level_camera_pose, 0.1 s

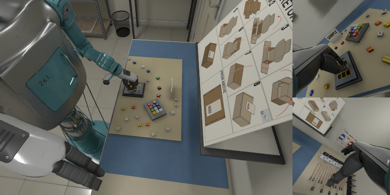R -142 289 69, 0 100 0, 95 0 -32, 96, tips 15 -12 123, 21 106 124, 4 106 125. L -107 770 588, 0 100 0, -100 0 -6, 0, tips 15 -39 124, 17 -52 125, 7 -43 74. Base. Camera 818, -3 83 56, 100 3 0
R465572267500600500595500468096t500500500i500500500m500500500 L473693397500600500400500494000t500500500i500500500m500500500 B500500500

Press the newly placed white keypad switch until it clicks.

L473694397t500497500i500501500
